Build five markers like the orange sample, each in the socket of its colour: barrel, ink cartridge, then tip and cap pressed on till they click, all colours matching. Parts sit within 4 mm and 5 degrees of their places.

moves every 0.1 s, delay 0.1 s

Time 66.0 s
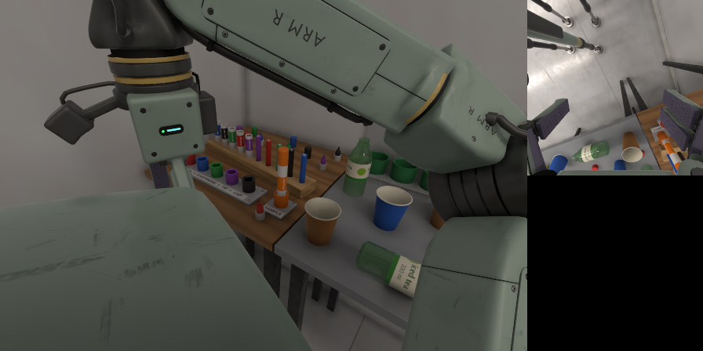C531 R477547307500600500454500589120e555530297

hold
R500498500
R500493500e500493500
R500487500e500486500
R500480500e500480500
R500476500e499478500
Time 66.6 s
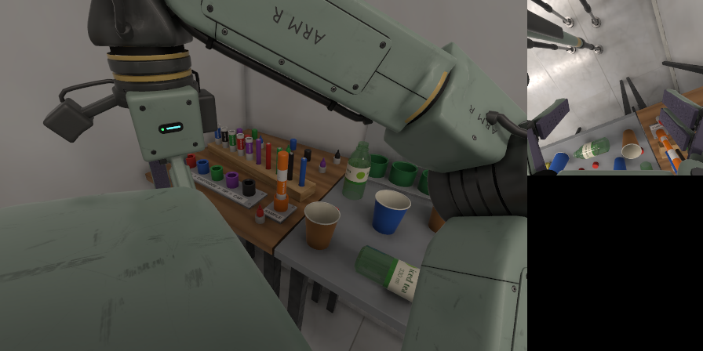C531 R477547307500600500454500589120e555530297

R500474500e498476499
R500477500e499478499
R500479500e500480500
R500479500e500479500
R500480500e500480500
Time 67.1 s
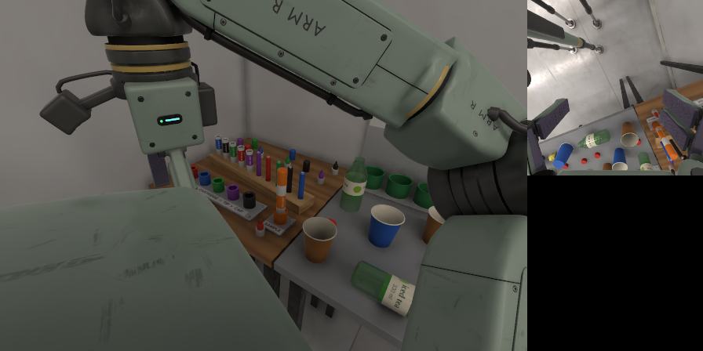C531 R477545307500600500454500589120e555529297

R500482500e500481500
R500482500e500481500
R500481500e500480500
R500481500e500480501
R500479500e500479501
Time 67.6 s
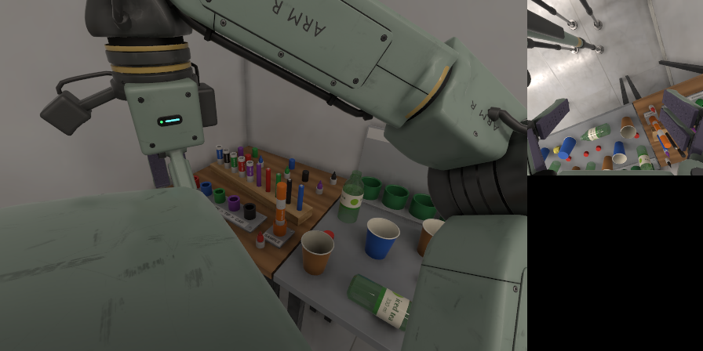C531 R477545307500600500454500589120e555530297

R500478500e500478500
R500481500e501479500
R500486500e502482501
R500493500
R500498500
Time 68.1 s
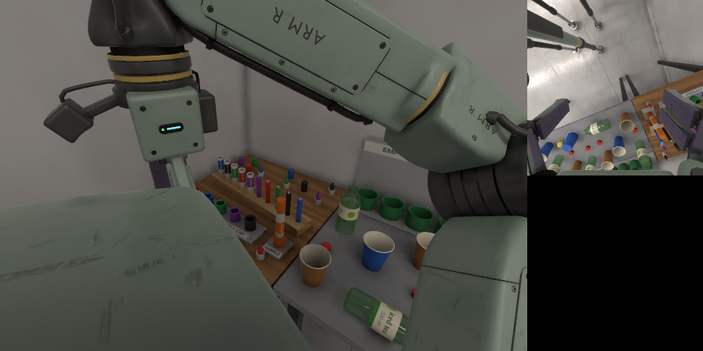C531 R477547307500600500454500589120e556530297

hold
hold
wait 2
B500501500
B499505500
B498509500
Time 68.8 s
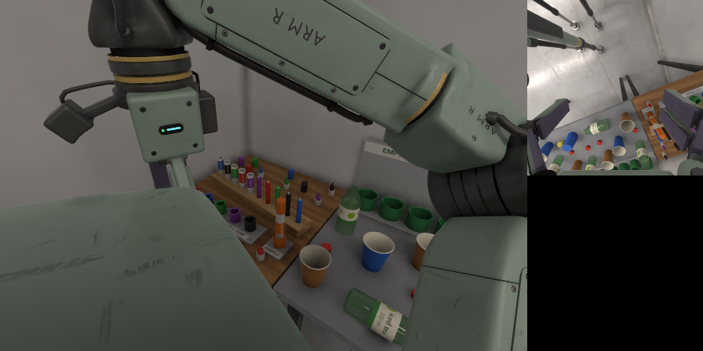C531 R477547307500600500454500589120e555529297

B497514500
B496518500
B495522500
B494526500
B494530500
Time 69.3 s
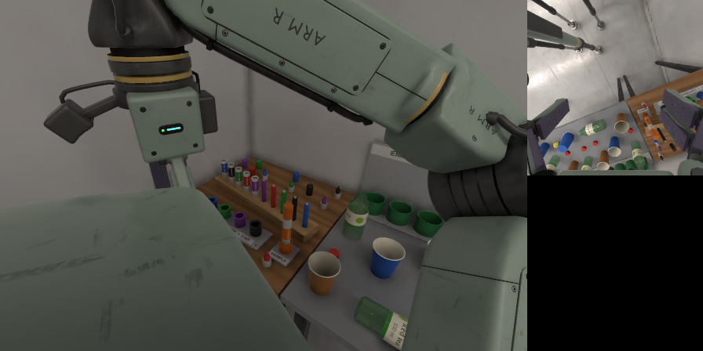C531 R477547307500600500454500589120e555529297

B493533500
B492536500
B492538499
B491540499
B491542500
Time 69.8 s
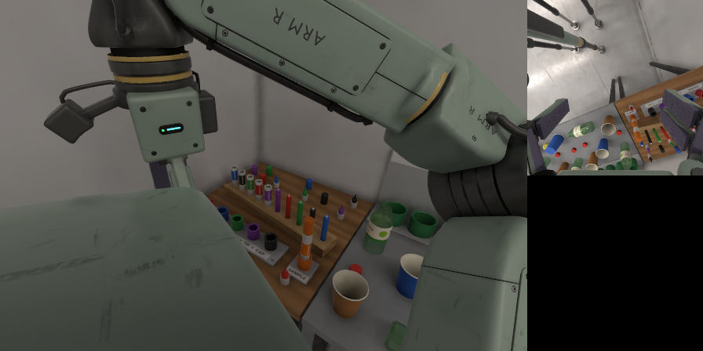C531 R477547307500600500454500589120e555530297

B490544500
B490545500
B490545500
B491544500
B491543500
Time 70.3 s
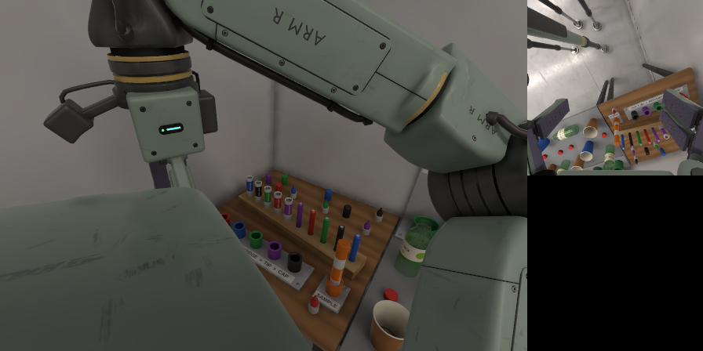C531 R477547307500600500454500589120e555529297

B491542500
B491541500
B491540499
B492537499
B493534500
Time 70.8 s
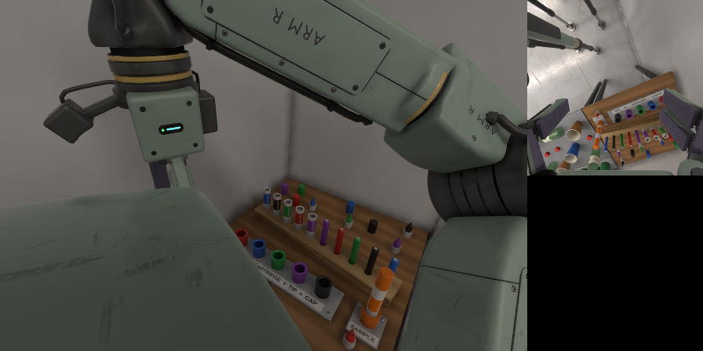C531 R477547307500600500454500589120e554529298

B493532500
B494528500
B495525500
B496521500
B496517500
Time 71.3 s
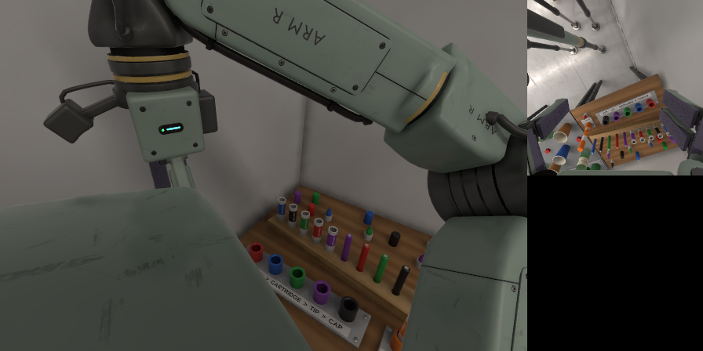C531 R477547307500600500454500589120e555529298

B497513500
B498508500
hold
hold
hold
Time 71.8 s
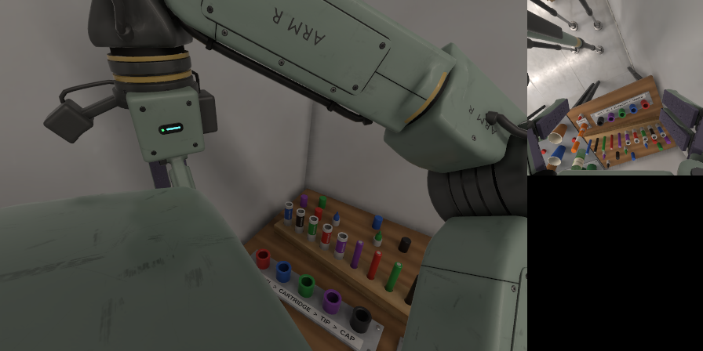C531 R477547307500600500454500589120e555529297

hold
hold
hold
R507507508500504500460
R514515519500509500460
R523523529500514500460
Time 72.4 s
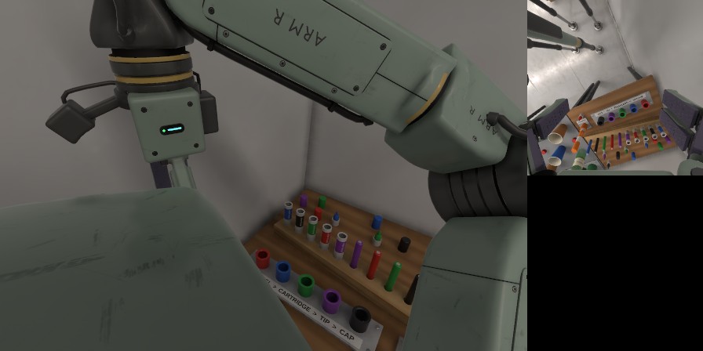C531 R479549309500600500458500591117e558531297

R527527534500517500460
R529529538500519500460
R529530538500519500460
R529529537501519500460
R530530538501519500460
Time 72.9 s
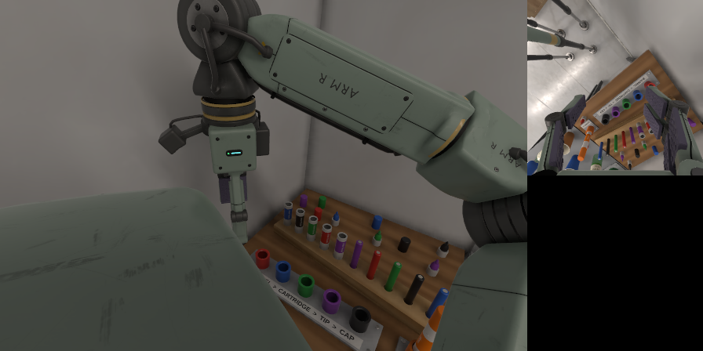C531 R493564328500600499489501599074e570540294

R530530538501519500468
R529529537501519500500
R529529538501519500500
R529529538501519500500
R528529537501518500500
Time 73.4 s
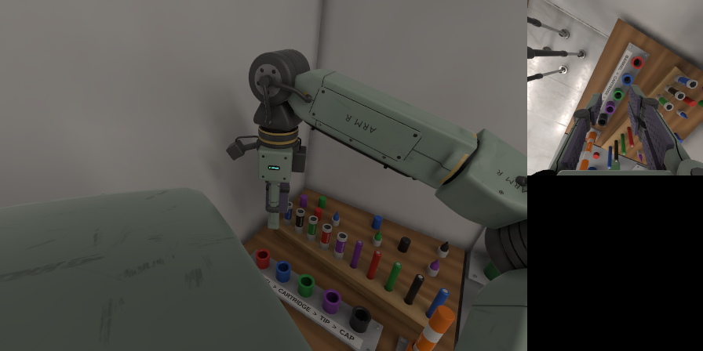C531 R508578346499600499521501598038e575546293

R529529537501519499500
R528529537501519499500
R529530539501519500500
R528529538501518500500
R528529537501518500500
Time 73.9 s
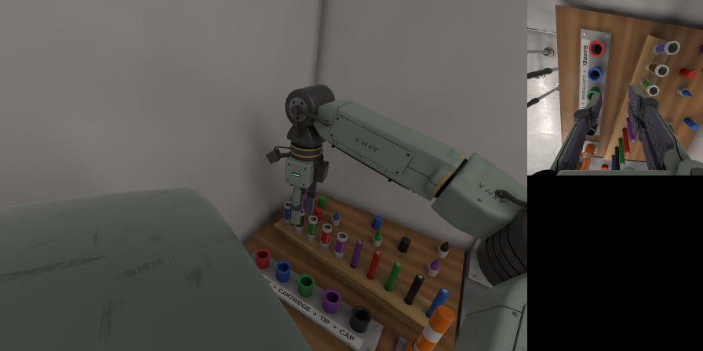C531 R525596368500600499556501583038e576555296

R523524531501515500500
R517518523501512500500
R509509513
hold
hold
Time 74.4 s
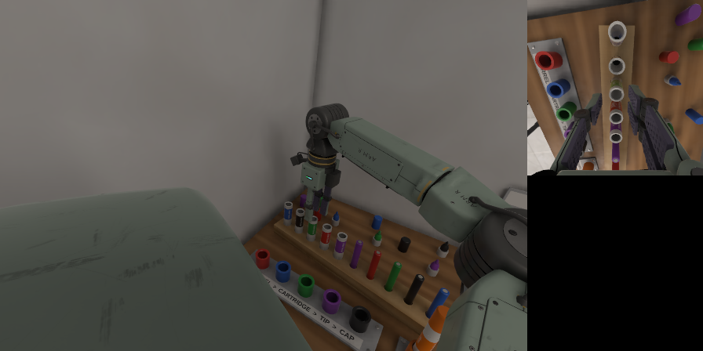C531 R535606380499600500572501569038e574559300

hold
R499510500
R498521500500500500493
R499522500
R500516500
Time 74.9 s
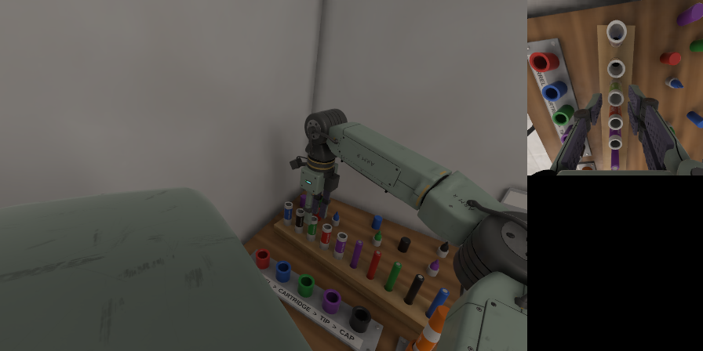C531 R534610380500600500572500569038e575561300

R500508500
hold
hold
R500500500500500500488
hold
hold
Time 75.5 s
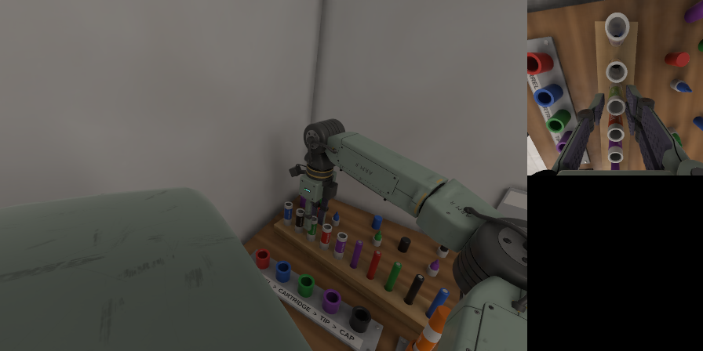C531 R534614380500600500572500570029e575563300

hold
hold
hold
R500494500500500500494
R500484500
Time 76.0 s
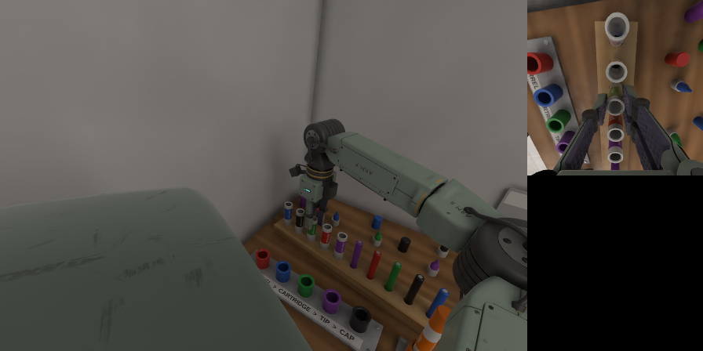C531 R534614380500600500572500570022e575563300

R500471500
R499460499
R497458490e497483497
R494469475
R492482462
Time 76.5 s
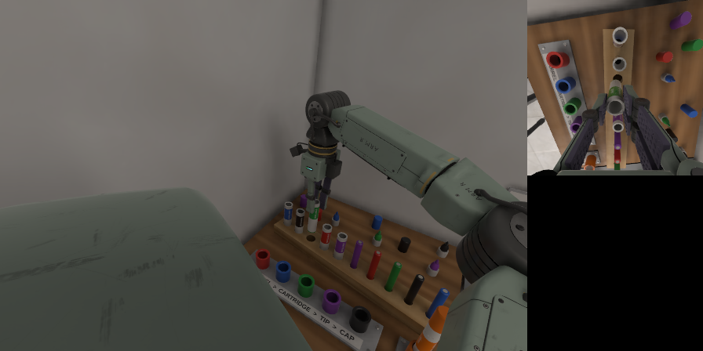C531 R534597377500600501572500570022e574556299

R490490455
R489495452499501500500
R488497450
R489504453
R491514459
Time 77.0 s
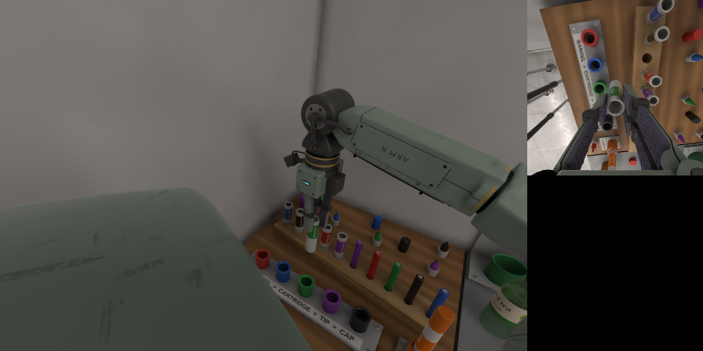C531 R527593351501600501572499569022e585551284

R494523471
R497526487
R499521496
hold
R500502500
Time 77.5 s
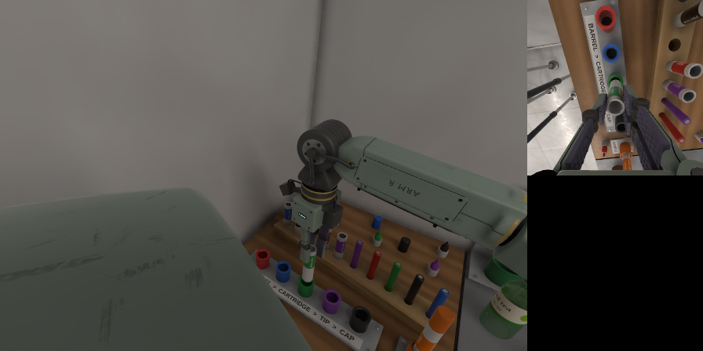C531 R525603343500600500572500569022e589555280

hold
hold
R499503500
R499506500500500501500
R500512501
R500517501
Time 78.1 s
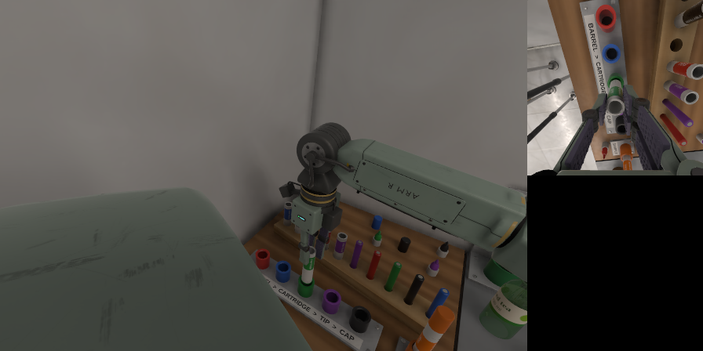C531 R525604343500600500572500569022e589556280

R500520500
R500520500
R500514500
R500508500
hold
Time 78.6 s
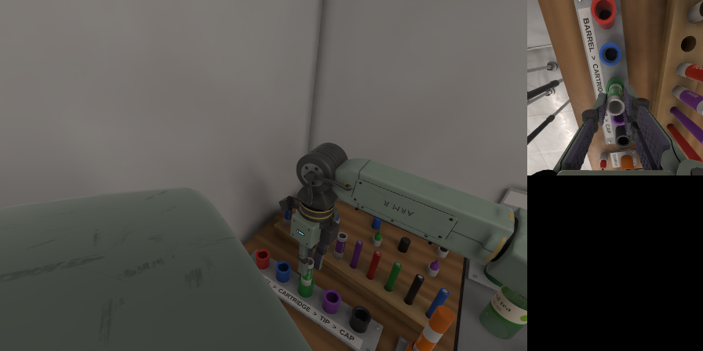C531 R525614343499600500572501569022e590560280

hold
R500501500500500500516
hold
hold
hold
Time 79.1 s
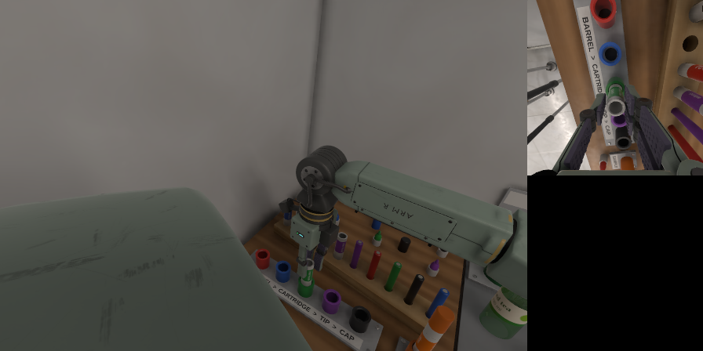C531 R525614343499600500572500569030e590560280

R500498500
R500487500
R501473501
R504461503
R508459507
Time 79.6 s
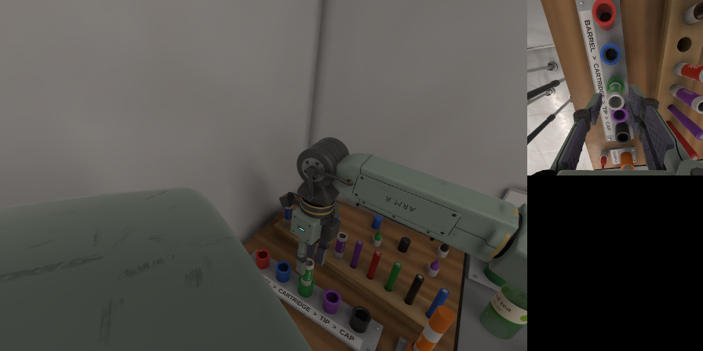C531 R526606344499600500572500569038e589556280

R522478519
R535502530
R541516535
R541517535500500499500
R534514529e499513508
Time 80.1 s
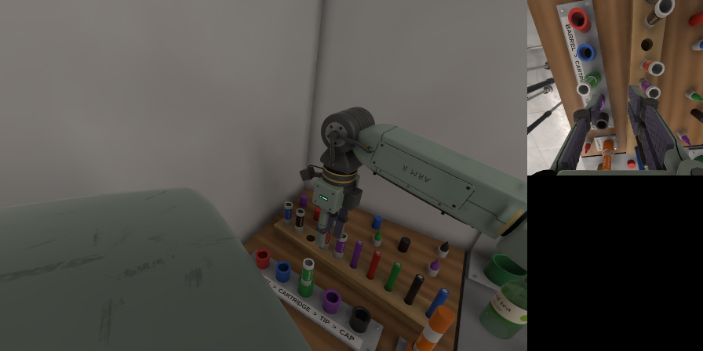C531 R539601355499600500572501569038e589556281

R525511522
R515508512
R505503504
hold
hold
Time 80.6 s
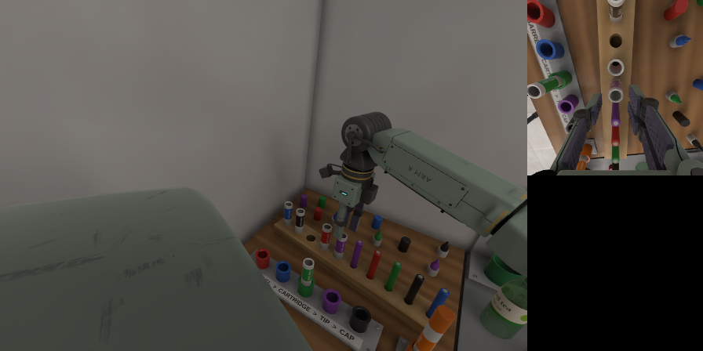C531 R550605364499600500572501569038e588560284

R500511500
R500522500500499500493
R500523500
R499516500500500500500
R500508500
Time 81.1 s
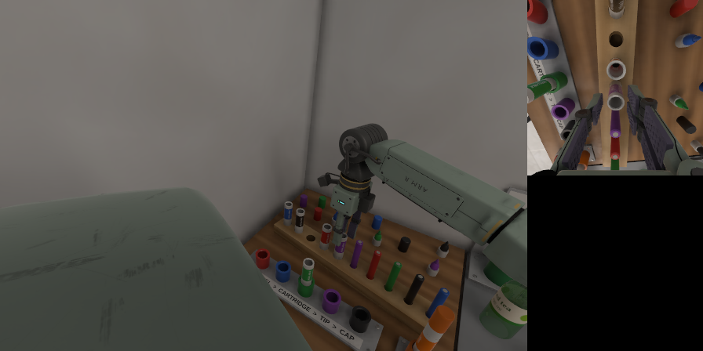C531 R550612364500600500572500570032e589563283

hold
R500501500
R499500500500500500488
hold
R500500500
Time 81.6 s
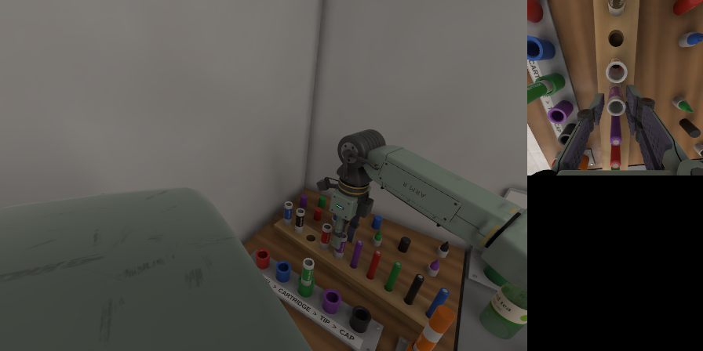C531 R550614364500600500572500569030e590564284

hold
hold
R500500500500500500494
hold
hold
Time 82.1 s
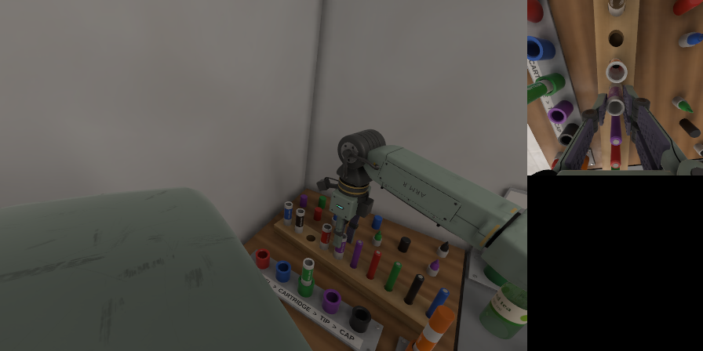C531 R550614364500600500572500569022e589564284

R500498500
R500488500
R500475500
R500460499
R498452494
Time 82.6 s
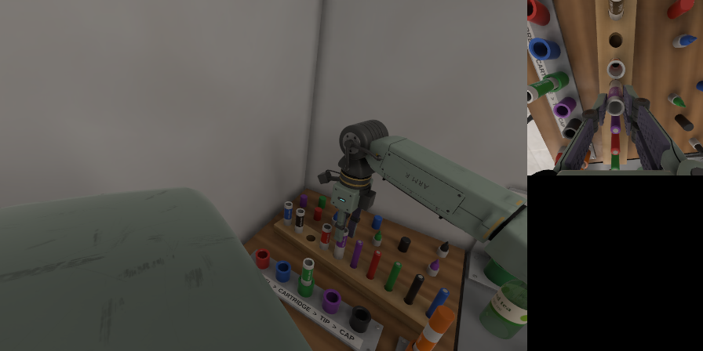C531 R550607364500600500572500569022e589562284

R492462478
R486477461
R483489452
R482496450
R483508451
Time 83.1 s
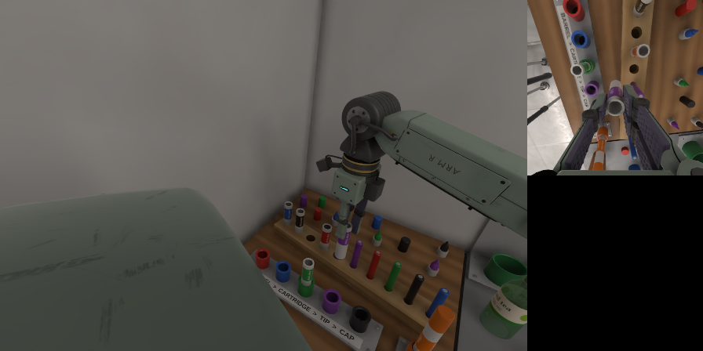C531 R543592345501600501572499569022e592552272

R485518458
R491525473e510514488
R496526490
R499518499
hold
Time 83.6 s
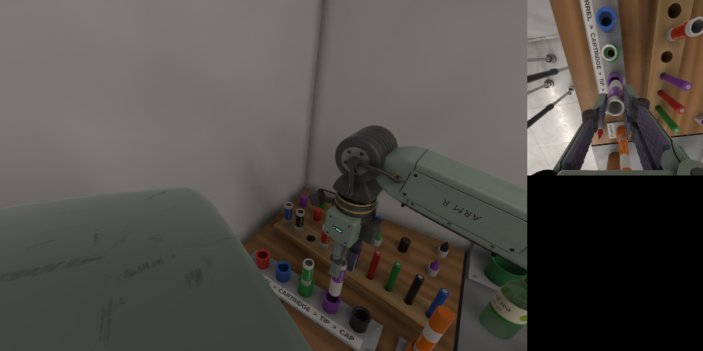C531 R538602333500600500572500569022e596556266

hold
R500500500
R500501500
R500503500
R499506500499500501500
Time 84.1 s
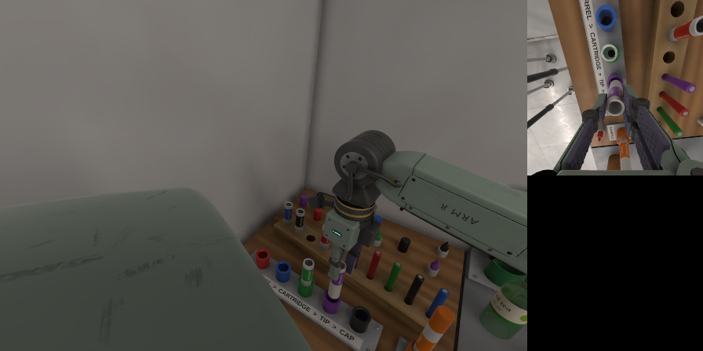C531 R538604333500600500572500569022e597557266

R499512500
R500517500
R500520500
R500520500
R500515500
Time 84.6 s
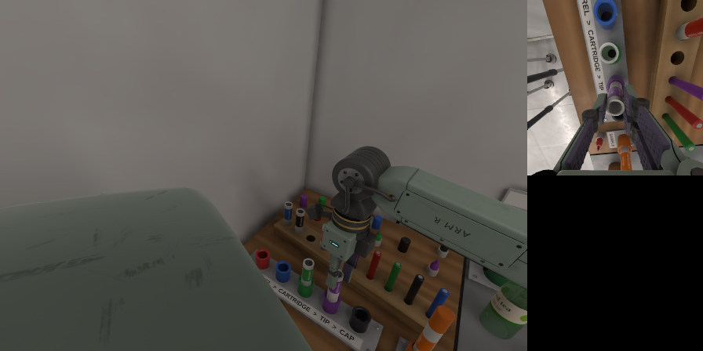C531 R538611333499600499572501569022e597561266

R500507500
R500503500
hold
hold
R500502500500500500516
hold
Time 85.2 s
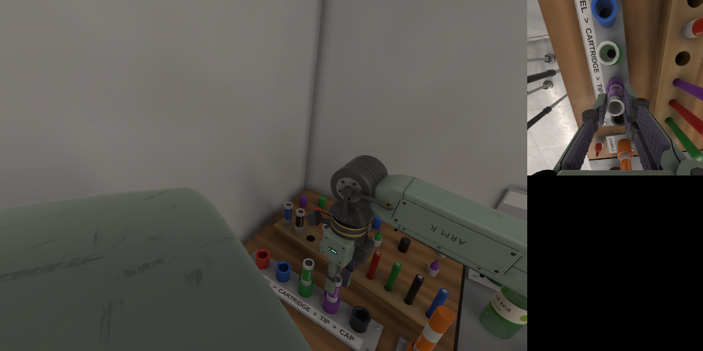C531 R538614333499600499572501569022e598562266

hold
hold
hold
hold
R500494500
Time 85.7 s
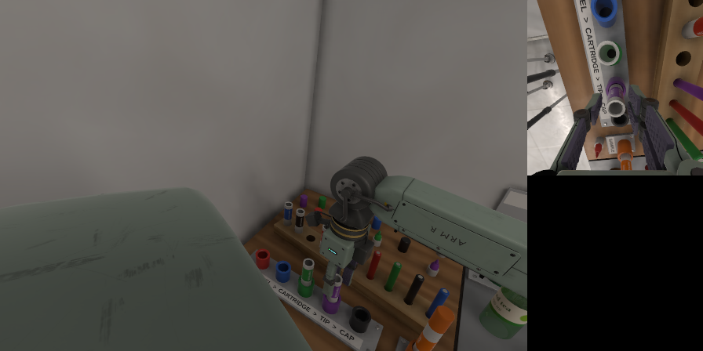C531 R538615333499600499572501569038e598563266

R500484500
R501472502
R501461505
R501468517
R503486534
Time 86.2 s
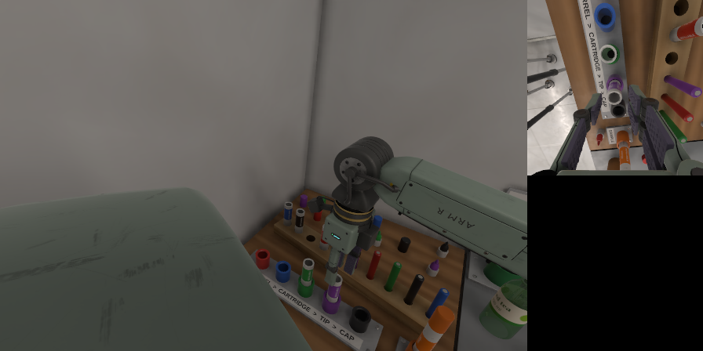C531 R538604334499600499572501569038e596557266

R504503547
R505509550501500499500
R505510549
R505511550
R504510544
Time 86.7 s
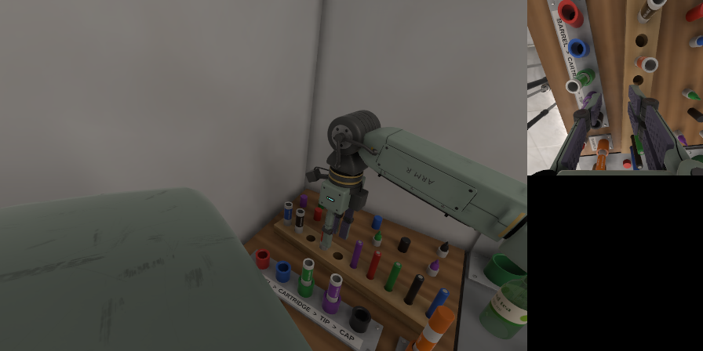C531 R541603359499600499572501569038e586557285

R503508535
R503505522
R501503510
hold
hold
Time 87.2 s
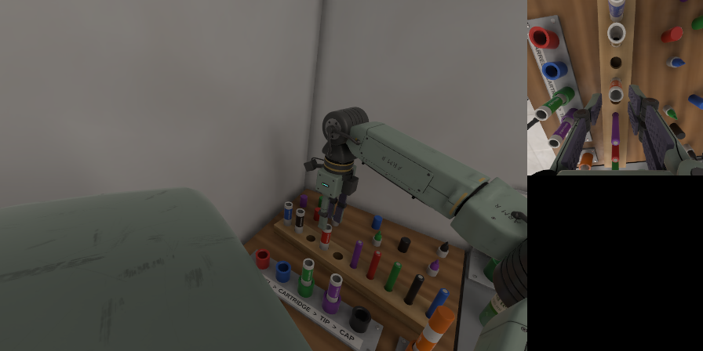C531 R542606372500600500572501569038e581559292

hold
R501511500
R501522500500500500493
R500523500
R499516500
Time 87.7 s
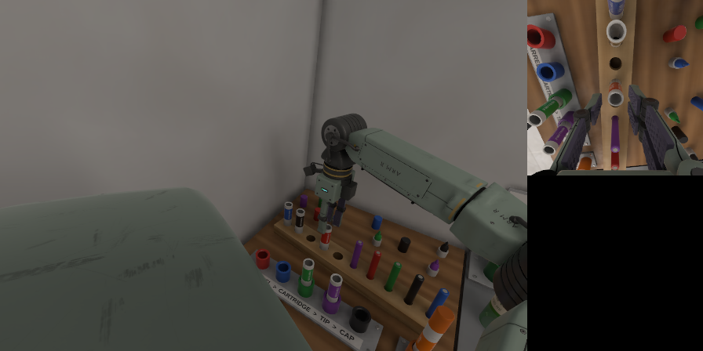C531 R542612372500600500572500569037e583562292

R499509500
hold
hold
R500499500500500500488
hold
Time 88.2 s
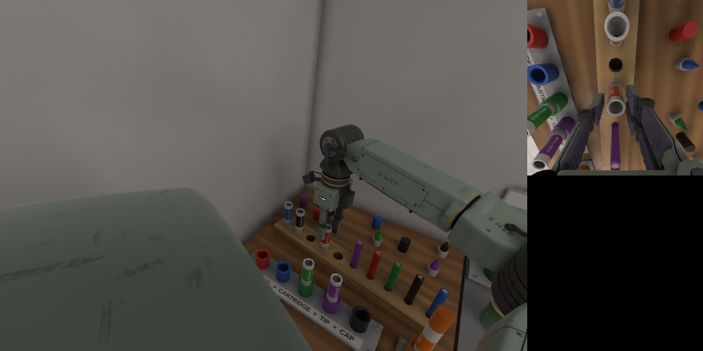C531 R542615372500600500572500569031e583563292

hold
hold
R500500500500500500494
hold
R500498500
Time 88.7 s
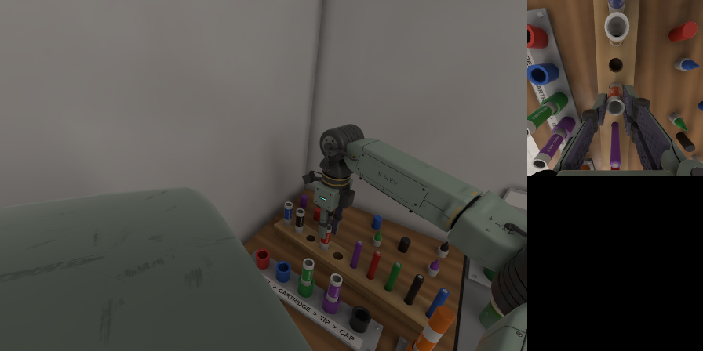C531 R542615372500600500572500569022e583563292

R500488500
R500476500
R499462499
R495455498e491481502
R479464495500497499500e489485505
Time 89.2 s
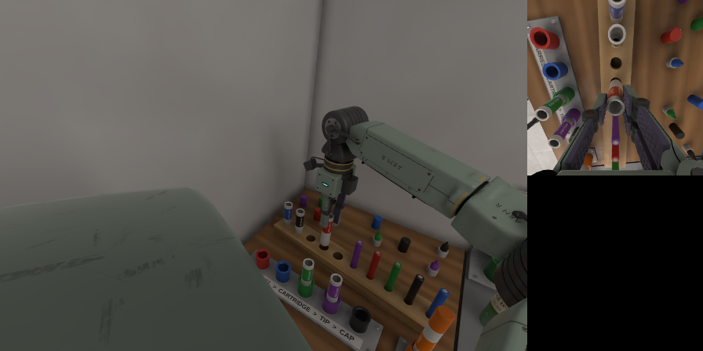C531 R542602372500600500572500569022e582558292

R461479492500495499500
R450490490500494500500
R448495489500494501500
R449497488500494501500
R449498488500494500500
